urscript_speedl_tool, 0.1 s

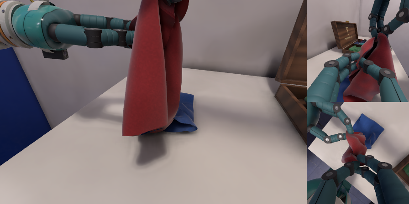R 21 -22 175, -7 98 16, 91 0 42, 0, tips 0 -4 145, 12 6 148, -12 -5 142. L -33 31 232, 100 9 -3, -3 -1 -100, 0, tips 0 8 146, 12 -4 147, -12 -4 147. Base. Head 20 31. Camera 198, 0 52 85, 100 0 0

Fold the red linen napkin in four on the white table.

speedl(in_tool([-0.026, 0.008, 0.028, -0.01, 0.19, -0.25]), a=5) # right
rq_move(255) # right
set_thumb([0.000, 0.000, 0.000]) # right
set_index([0.000, 0.000, 0.000]) # right
set_middle([0.000, 0.000, 0.000]) # right
speedl(in_tool([0.000, 0.000, 0.000, 0.00, 0.00, 0.00]), a=5) # left
rq_move(255) # left
set_thumb([0.000, 0.000, 0.000]) # left
set_index([0.000, 0.000, 0.000]) # left
set_middle([0.000, 0.000, 0.000]) # left
set_base([0.000, 0.000, 0.00])
set_head([0.00, 0.00])
